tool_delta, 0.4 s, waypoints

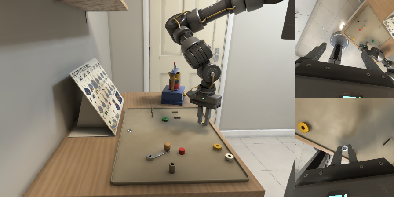R 229 363 730, 0 100 0, -72 0 69, 20. L 239 -156 421, 0 100 0, -51 0 86, 110. Base. Camera 1275, 0 34 94, 100 1 0

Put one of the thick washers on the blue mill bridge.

R439611419500499501490 L499501500500500500500 B500500500
